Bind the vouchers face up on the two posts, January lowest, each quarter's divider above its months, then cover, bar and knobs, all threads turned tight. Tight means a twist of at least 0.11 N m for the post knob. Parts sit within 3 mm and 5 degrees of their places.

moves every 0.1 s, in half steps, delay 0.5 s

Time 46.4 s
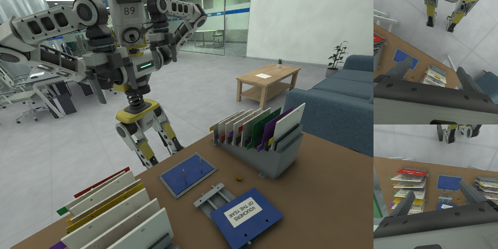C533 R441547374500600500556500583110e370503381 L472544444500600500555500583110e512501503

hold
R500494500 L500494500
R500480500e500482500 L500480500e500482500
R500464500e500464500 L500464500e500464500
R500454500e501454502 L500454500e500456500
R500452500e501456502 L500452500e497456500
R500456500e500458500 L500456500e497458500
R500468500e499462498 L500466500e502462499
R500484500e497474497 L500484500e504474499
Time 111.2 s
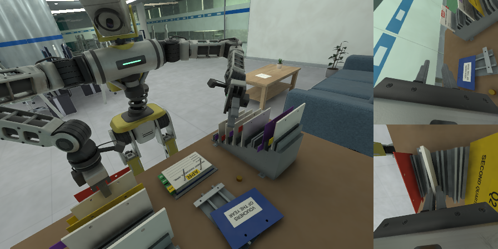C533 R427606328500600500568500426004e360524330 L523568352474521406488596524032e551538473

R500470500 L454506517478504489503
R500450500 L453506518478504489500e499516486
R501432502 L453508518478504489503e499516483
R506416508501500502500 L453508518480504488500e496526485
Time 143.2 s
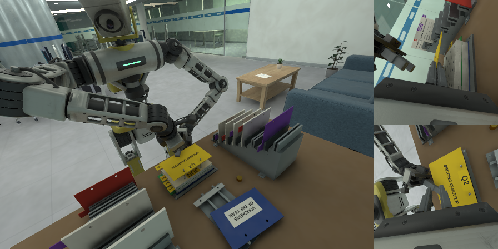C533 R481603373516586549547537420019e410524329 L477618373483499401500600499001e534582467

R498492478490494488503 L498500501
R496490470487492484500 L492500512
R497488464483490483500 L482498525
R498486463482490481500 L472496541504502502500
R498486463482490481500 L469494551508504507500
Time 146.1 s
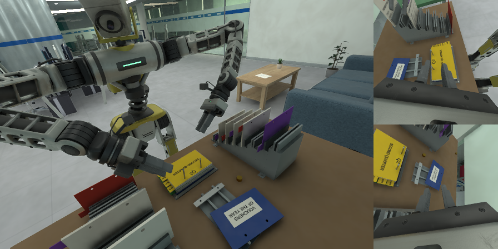C533 R478583323580560505558425469028e365529329 L505590377446568451461531586028e550516465

R499498496 L584488524528486477500e502504499
L585494532528486477500e504514502
L588500539528486477500e506518501
L589504543528486477500e503510497
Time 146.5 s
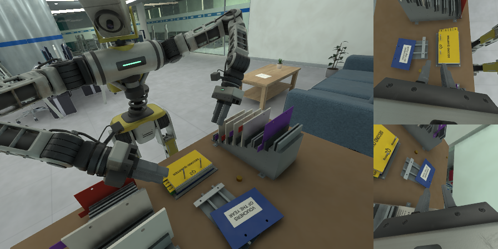C533 R477580317586551505550416480031e361535330 L521582376463585463456519588025e548510463

L582506544526488481500e500502497
L571506540520490484500e502506499
L554506531516492487500e503510500
L537506524511496491500
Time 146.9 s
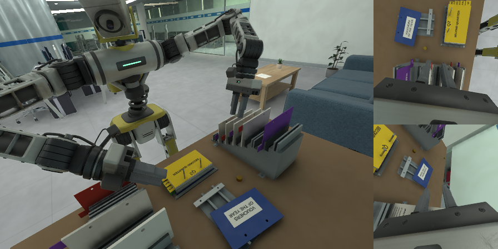C533 R477579316587549505549415482031e361536330 L540580382482596480449509585025e549512463

L520504512506498495500
hold
hold
L498500501
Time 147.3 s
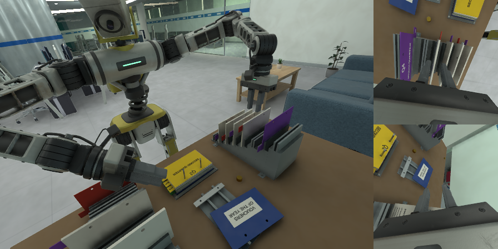C533 R477579316587549505549415482031e361536330 L557581391497600496442501581025e549514463

hold
R501500502499500498500 L500508500
R502500509497500497500 L498522501
R503500516495498494500 L498542501
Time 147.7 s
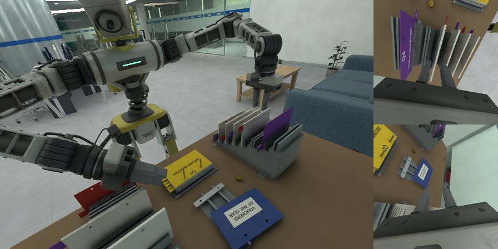C533 R477579316587549505549415482031e361536330 L561582393500600500441500580025e550514463

R503498523492498491500 L500562500
R506500529493498488500 L500564500
R507500538490498485500 L500550500
R505500545488496482503 L500528500499500498475e504522499
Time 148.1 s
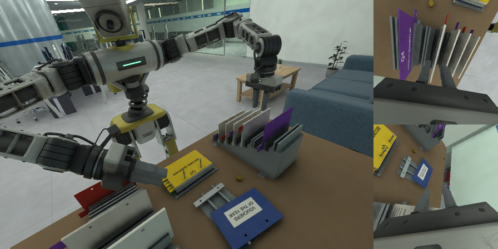C533 R477579316588548504548414483031e361536330 L560584393500600500441500581025e550515463

R508498551485496479500
R507498553485496479500 L498498501500500500500
R509496555485496479500
R507500553487496477500 L500496500
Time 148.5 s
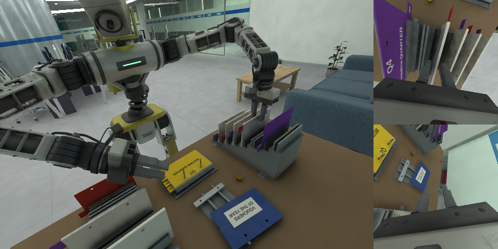C533 R478579323592540503540409489031e359537331 L560596393500600500441500581025e551519461

R507500553487496477500 L502494499
R507498553485494479503 L500486500
R507498553485496479500 L500476500
R507498553485496479500 L500456500
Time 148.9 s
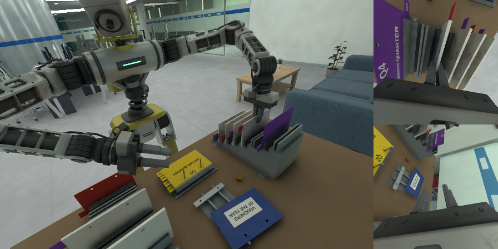C533 R480579334597525502525403501034e360537330 L560597393500600500441500580004e551521462

R506500555485496479500 L500434500
R506500555487496477500 L491416495503500500500
R506500555487496477500 L477406488505498503500
R504498553485496479503 L455412477510496510500
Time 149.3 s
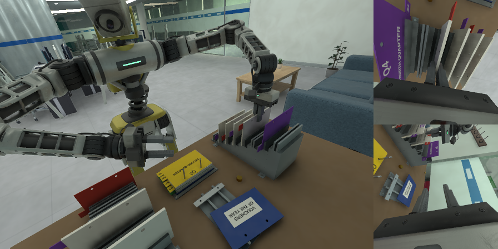C533 R482578346600508504508401512037e363543330 L560594393500600500441500581004e551520462

R504498553486496480500 L429430467515496516500e483460444
R506498555486494480503 L412448461519494520500
R506500555485494479500 L403458463523490522500
R504500556487496477500 L401468467525490524500
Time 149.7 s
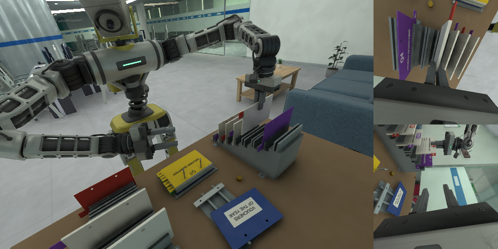C533 R483578358599492507491403523037e369550330 L558577392499600501440498580004e550515462

R504500556487496477500 L405476472526490525500
R504498556485496479500 L409482476527490527500
R504500553485496479500 L411488479526490528500e476506442
R508498551486496480500 L414490483524490527500
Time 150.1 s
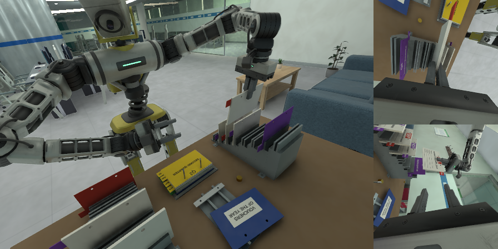C533 R484578370597477512474409533041e375558330 L540564384484598515438478575004e546508448

R509494546488496482500 L414490483526490525500
R514484530490496485488e535508505 L418494484525492524500
R520476509492498491500e529494497 L424502492519492520500
R522476495496500495483 L440510502514494514500
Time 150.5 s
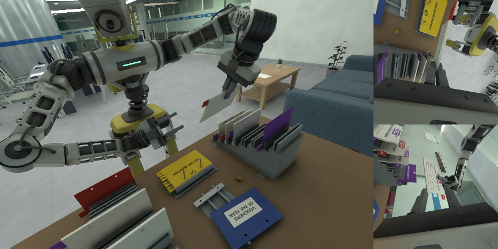C533 R485578382591462518459419541041e383567333 L519560379464588532440452564004e540508433

R516480492499500498500 L461518509506498508500
R508488494 L479516509503498503500
hold
R502500499 L500502500500500500500
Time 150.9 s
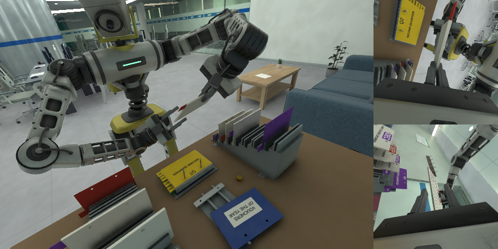C533 R488575389586454523449428546029e390570335 L501559376447573544446432549004e536512424

hold
R500500500500500500476
hold
hold
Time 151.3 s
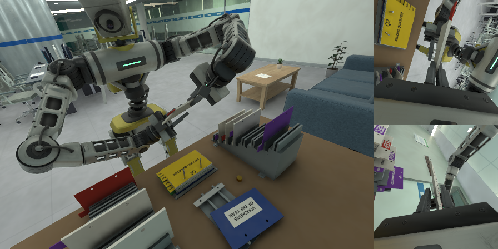C533 R490572388585453523448428547024e391568334 L496562378444569545448428546004e537514424

hold
L500500500500500500526
hold
hold
